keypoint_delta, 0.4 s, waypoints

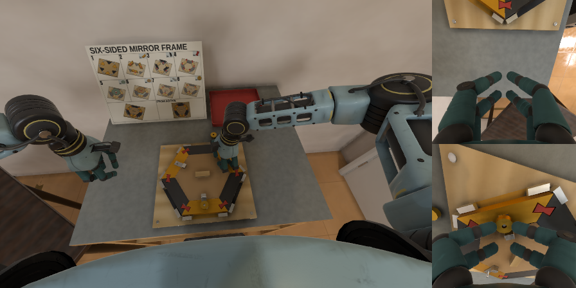R 20 548 271, -15 99 -5, 35 0 -94, 19, tips 18 -17 109, 19 18 109, -19 17 109, -19 -16 109. L -313 447 192, 0 100 0, 10 0 -99, 7, tips 19 12 131, 19 -11 131, -19 -12 131, -19 11 131. Base. Head -5 58. Camera 588, 0 85 53, 100 0 0

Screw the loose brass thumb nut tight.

R500503501516500504484500529t500502498i500496498m500498498r500503498 L500500500500500496499500505i500500500m500500500r500500500 B500500500
